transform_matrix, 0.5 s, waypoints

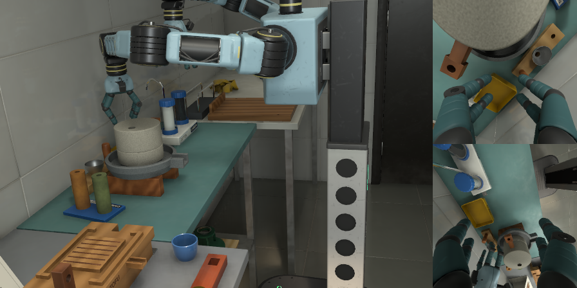R 429 -35 1107, 3 8 -100, -95 31 0, 110, tips 19 -63 131, 19 63 131, -19 63 131, -19 -63 131. L 547 127 977, 2 -4 -100, 80 60 0, 42, tips 19 29 131, 19 -29 131, -19 -29 131, -19 29 131. Base. Camera -179 1368 1367, 31 -89 -33, -95 -31 -7
right matrix: -0.311 -0.950 0.029 0.429 -0.947 0.313 0.075 -0.035 -0.080 -0.004 -0.997 1.107; gripper: 0.110; thumb: 0.019 -0.063 0.131; index: 0.019 0.063 0.131; middle: -0.019 0.063 0.131; ring: -0.019 -0.063 0.131
left matrix: -0.597 0.802 0.024 0.547 0.801 0.597 -0.039 0.127 -0.046 -0.004 -0.999 0.977; gripper: 0.042; thumb: 0.019 0.029 0.131; index: 0.019 -0.029 0.131; middle: -0.019 -0.029 0.131; ring: -0.019 0.029 0.131
base: 0.000 0.000 0.000

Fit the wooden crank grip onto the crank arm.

right matrix: -0.311 -0.950 0.028 0.429 -0.947 0.312 0.075 -0.035 -0.080 -0.003 -0.997 1.107
left matrix: -0.939 0.316 0.133 0.623 0.314 0.949 -0.036 0.137 -0.137 0.008 -0.991 0.918
